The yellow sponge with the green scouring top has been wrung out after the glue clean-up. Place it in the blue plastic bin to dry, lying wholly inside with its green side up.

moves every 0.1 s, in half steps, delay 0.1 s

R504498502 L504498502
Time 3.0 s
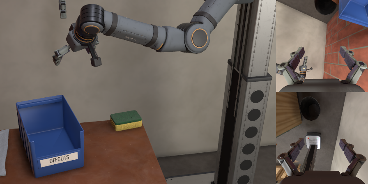C528 R423635678500600500480500598106e499605694 L448635566464573558421510439106e541616562

L510502502499504502500
L519508502496510505500
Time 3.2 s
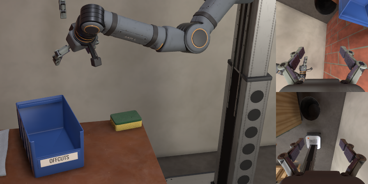C528 R423635678500600500480500598106e499605694 L448635566464573558421510439106e541616562

L538518504489524510500
L557528505481538517500
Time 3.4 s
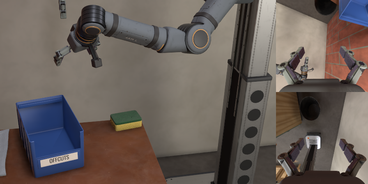C528 R423635678500600500480500598106e499605694 L449636566465573558419508442106e542616562

L577540505474550523500
L590548505468558525500
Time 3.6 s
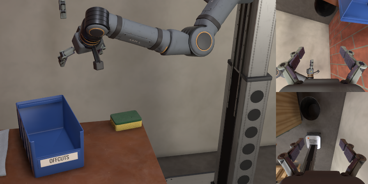C528 R423635678501600500480500598106e499605694 L454639567468575558413500451106e545618561

L597552506463564527500
L596552503459566527500
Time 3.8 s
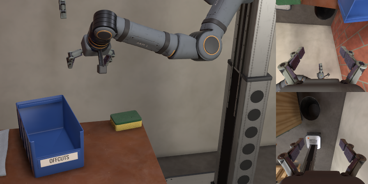C528 R423635678501600500480500598106e499605694 L461643567472578555406489467106e551621560

L590552502455566525500
L584548500451564524482
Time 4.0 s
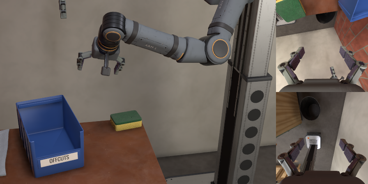C528 R423635678501600500480500598106e499604694 L469648567475583550403478487106e558624559

L578546499448562522500
L572544496446560521500
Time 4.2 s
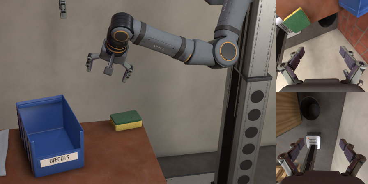C528 R423635678501600500480500598106e499604694 L476652567477588542405471509105e564626558

L566542496444558520500
L560538495444558520500
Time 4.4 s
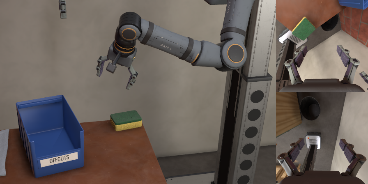C528 R423635678501600500480500598106e499604694 L481655567478591535409468525093e570628558

L555536495445558518500
L549532494444560516500
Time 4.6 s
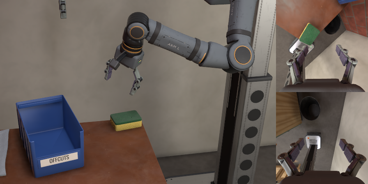C528 R423635678501600500480500598106e499604694 L487659566476595520419469550088e576630559

L540532495445560514500
L529528494448558511500
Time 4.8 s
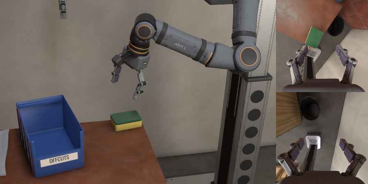C528 R423635678500600500480500598106e499604694 L491662565474596509431475568088e582632561

L520524494455552507500
L512520497460546505500
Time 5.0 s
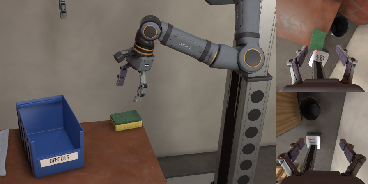C528 R423635678500600500480500598106e499604694 L493665565471596499445484582088e587634565

L505516498470536503500
L503510499479526501500
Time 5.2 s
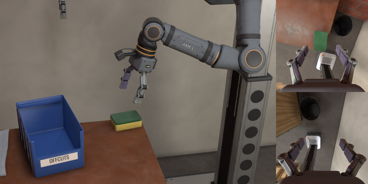C528 R423635678500600500480500598106e499604694 L494667564469595492456493590088e589636570

L500504500487514500500
hold
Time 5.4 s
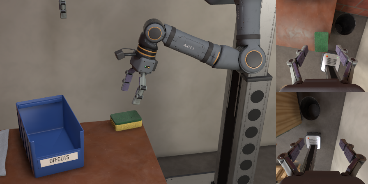C528 R423635678500600500480500598106e499604694 L494668564468594489463498593088e590637573

L502500501497502501500
hold
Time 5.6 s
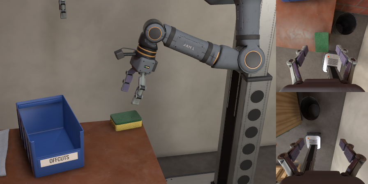C528 R423635678500600500480500598106e499604694 L494668564468594488464500593088e590638575

hold
hold
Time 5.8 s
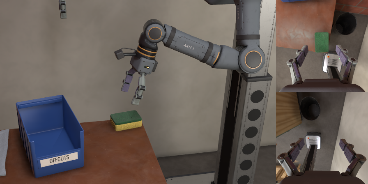C528 R423635678500600500480500598106e499604694 L494668564468594488465500594088e590638575

hold
hold
L504496502
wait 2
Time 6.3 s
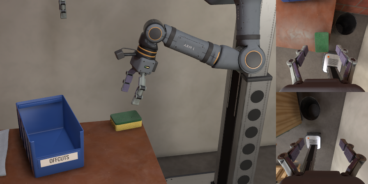C528 R423635678500600500480500598106e499604694 L494668564468594488465500594088e590638574

L504498502
hold
hold
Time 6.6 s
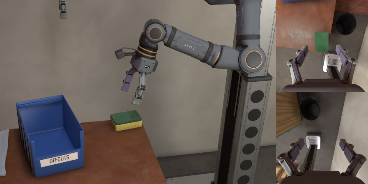C528 R423635678500600500480500598106e499604694 L494668564468594488465500594088e590638574

L502500501
L500514500
L497532496
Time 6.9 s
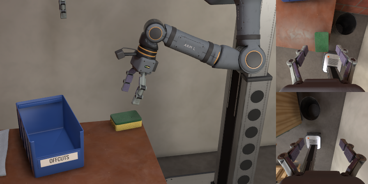C528 R423635678500600500480500598106e499604694 L494668564468594488465500594088e590638574

L494560495
L489580495
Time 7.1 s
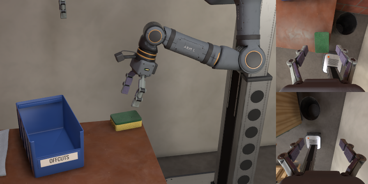C528 R423635678500600500480500598106e499604694 L493671564468594488465500593088e591638575

L489582495500500500500
L491570496
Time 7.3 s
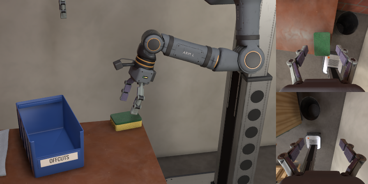C528 R423635678500600500480500598106e499604694 L492678563468594488465500594088e591639578

L495548497
L496532500500500500460
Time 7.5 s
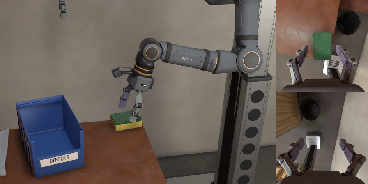C528 R423635678500600500480500598106e499604694 L491684563469594488465500594088e590640580

L499518502
L500510500
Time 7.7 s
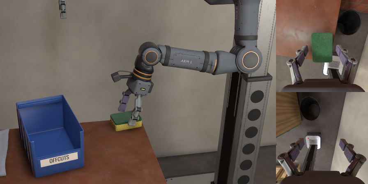C528 R423635678500600500480500598106e499604694 L491687563469594488465500594087e590640581

hold
hold
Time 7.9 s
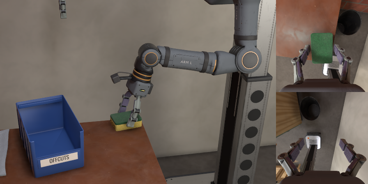C528 R423635678500600500480500598106e499604694 L491688563469594488465500594069e589640582

hold
L502500501500500500491
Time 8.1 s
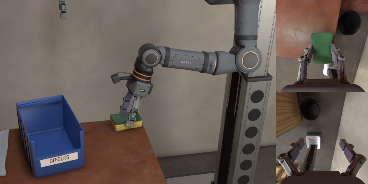C528 R423635678500600500480500598106e499604694 L491688563468594488465500594050e589640582

L502502501500500500496
hold
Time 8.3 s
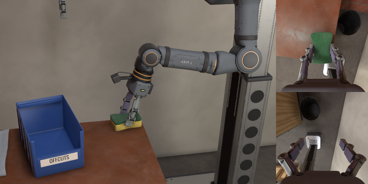C528 R423635678500600500480500598106e499604694 L491688563468594488465500594047e589640581

hold
hold
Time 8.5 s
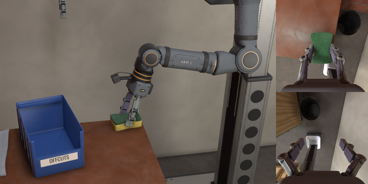C528 R423635678500600500480500598106e499604694 L491688563468594488465500594048e589640582

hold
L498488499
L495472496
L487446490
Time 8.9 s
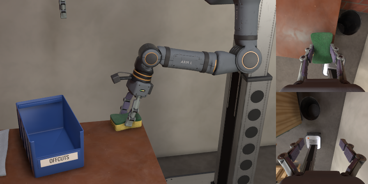C528 R423635678500600500480500598106e499604694 L491688563468594488465500594048e589640582

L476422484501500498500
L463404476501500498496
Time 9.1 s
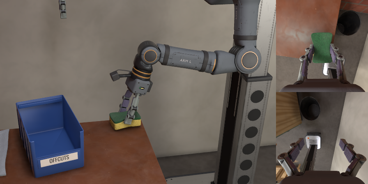C528 R423635678500600500480500598106e499604694 L490684562468594488465500594048e588640580

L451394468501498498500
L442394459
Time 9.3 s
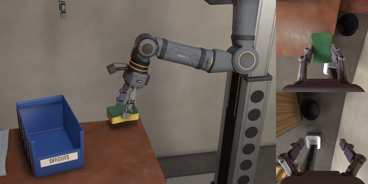C528 R423635678500600500480500598106e499604694 L488679561469594488465500594052e584639577

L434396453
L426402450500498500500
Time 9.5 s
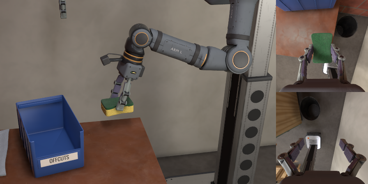C528 R423635678500600500480500598106e499604694 L482668557469594488464500593053e577637573

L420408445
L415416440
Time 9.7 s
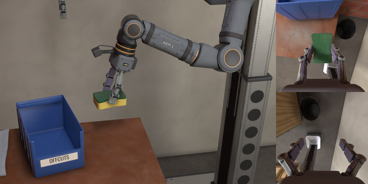C528 R423635678500600500480500598106e499604694 L476660553470595489464500593053e569634569

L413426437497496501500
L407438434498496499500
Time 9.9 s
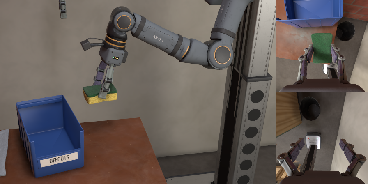C528 R423635678500600500480500598106e499604694 L469653548470595489463499593053e560630567

L403450433
L402460432
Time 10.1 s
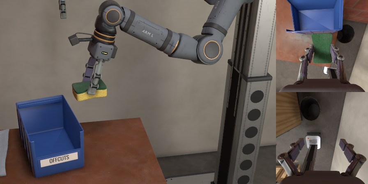C528 R423635678500600500480500598106e499605694 L461647542471595488462500593047e551625566

L405470433499498502500
L412476439
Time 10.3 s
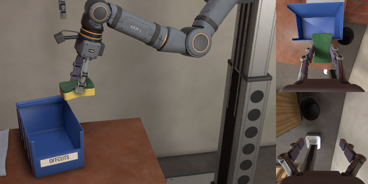C528 R423635678500600500480500598106e499605694 L452644536472595489462500592046e541618566

L424482446
L441486457496498505500
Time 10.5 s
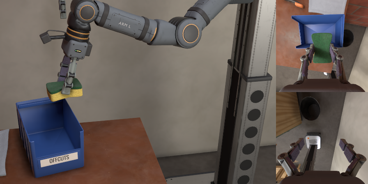C528 R423635678500600500480500598106e499605694 L444642530472595489461499592046e533610565

L454488467495500506500
L471492477495500506500
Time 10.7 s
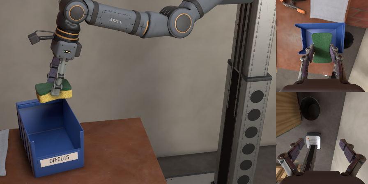C528 R423635678500600500480500598106e499605694 L438641526471595489461499592046e528602565

L482494487
L492496494
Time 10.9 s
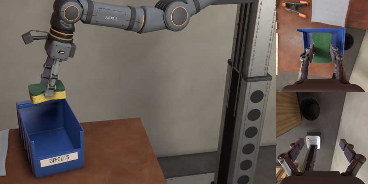C528 R423635678500600500480500598106e499605694 L435640523470595488461499592046e525597565

hold
L502498501
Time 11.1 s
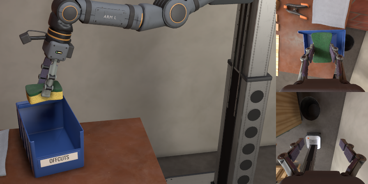C528 R423635678500600500480500598106e499605694 L433640522469594487461500592046e524595565

hold
L505498503499500502500
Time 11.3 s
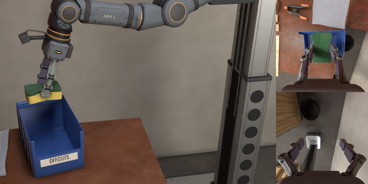C528 R423635678500600500480500598106e499605694 L433640522469594487461500592046e524595565

hold
hold
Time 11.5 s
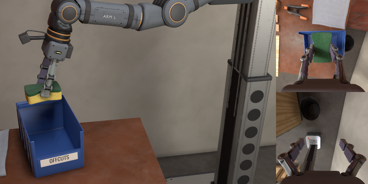C528 R423635678500600500480500598106e499605694 L433640522469594487461500592046e524595565

hold
R504500502 L503500504
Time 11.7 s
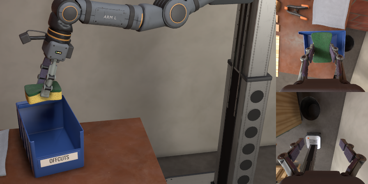C528 R423635678500600500480500598106e499605694 L433640522468594487461500592046e525596565

R503510504e496506500 L503510504e495502502
R504524502e496520500 L505522504e495516502
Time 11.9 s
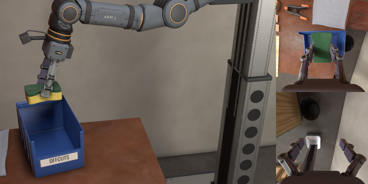C528 R423635678500600500480500598106e499605694 L433640522468594487461500592046e525596565

R504540502e496534500 L505538503e495534502
R502552501e498544499 L504552502e495542502
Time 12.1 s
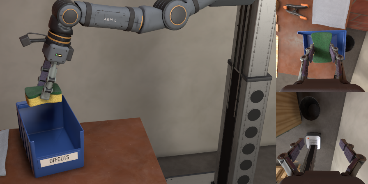C528 R423638678500600500480500598106e499606694 L433642522468594487461500592046e524598565

R502564501e498552499 L504564502e495548502
R504566502e498554499 L504564502e496550503
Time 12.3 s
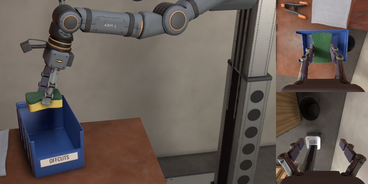C528 R423643678500600500480500598106e499610694 L433647522468594487461500592046e525602565

R504560502e498552499 L505558504e496550503
R503554504e497550501 L505552504e495546502
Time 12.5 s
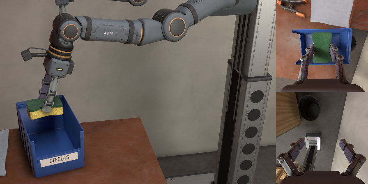C528 R423649678501600500480500598106e499616694 L433653522469594487461500592046e525607565

R503552504e496548500 L505550504e495546502
R503552504e496548500 L505550503e495546502
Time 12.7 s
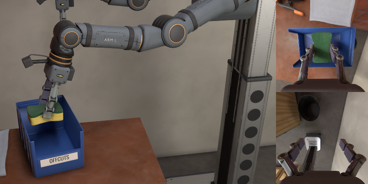C528 R423653678500600500480500598106e499620694 L433658522468594487461500592046e525611565

R504552502e496548498 L504550502e495546502
R504552502e496548498 L504552502e495546502
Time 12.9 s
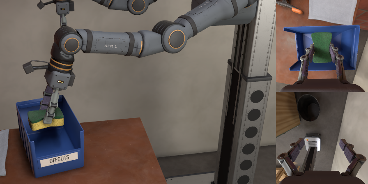C528 R423658678500600500480500598106e499625694 L433663522468594487461500592046e525616565

R504550502e496548498 L504550502e495546502
R504552502e496548498 L505550503e495546502
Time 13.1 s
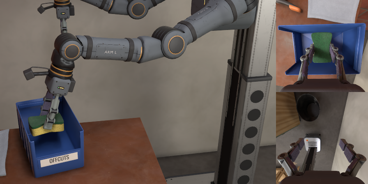C528 R423661678500600500480500598106e499630694 L433666522468594487461500592046e525621565

R504552502e496548498 L505550503e495546502
R502552501e496546498 L505550503e495546502
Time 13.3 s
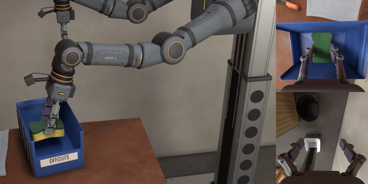C528 R423667678500600500480500598106e499634694 L433672522468594487461500592046e525625565

R502546501e496546500 L504544502e495544502
R502534501e494538499 L503532504e495538502
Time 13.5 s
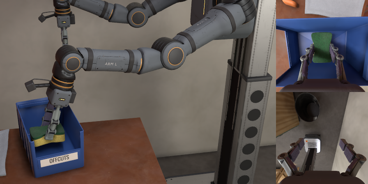C528 R423672678500600500480500598106e499639694 L433676522468594487461500592046e525630565

R504518502 L503516504
hold
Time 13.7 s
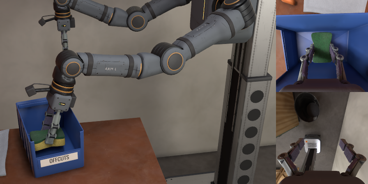C528 R423675678500600500480500598106e499643694 L433679522468594487461500592046e524634565

hold
hold
